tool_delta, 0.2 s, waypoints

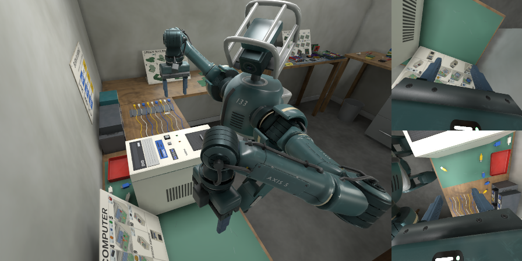R -78 365 744, 0 100 0, -94 0 -35, 70. L 46 432 246, 0 100 0, 50 0 -87, 70. Base. Camera 759, 1 60 80, 100 -2 0

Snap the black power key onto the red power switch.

R496497502501499500500 L499500501 B500500500
